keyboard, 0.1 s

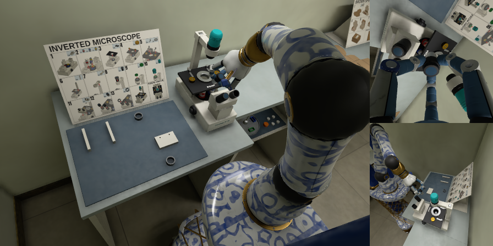R 186 489 597, -26 88 41, -42 -48 77, 23, tips 0 -20 145, 17 9 145, -18 10 145. Base. Camera 754, 11 78 62, 99 -14 0

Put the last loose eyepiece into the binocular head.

> d25 f6 s2 x15
